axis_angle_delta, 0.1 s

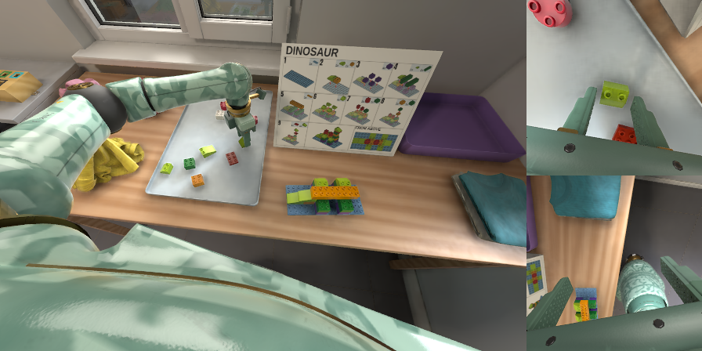R 417 -488 356, 0 0 -100, -85 -53 0, 110. L 547 213 34, 0 -1 -100, -69 -73 1, 44. Base. Camera 175 20 508, 46 15 -87, 31 -95 0

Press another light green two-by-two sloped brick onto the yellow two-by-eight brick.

right position: 0.0 0.0 0.0
left position: 0.0 0.1 -0.6; rotation: 0.06 -0.92 0.39 0.1
base: 0.0 0.0 0.0
